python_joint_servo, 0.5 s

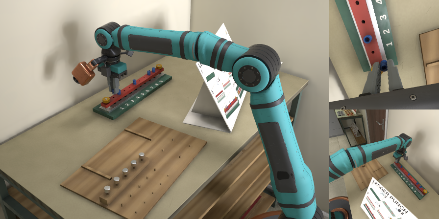R joints -8 18 78 0 84 -85, 835 113 109, -1 0 -100, -100 -5 1, 14. Base. Camera -143 1001 878, 53 -65 -55, -78 -63 0
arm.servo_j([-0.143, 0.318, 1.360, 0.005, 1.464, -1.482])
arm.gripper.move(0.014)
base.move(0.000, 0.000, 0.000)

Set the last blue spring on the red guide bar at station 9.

arm.servo_j([-0.120, 0.359, 1.347, 0.004, 1.438, -1.520])
arm.gripper.move(0.000)
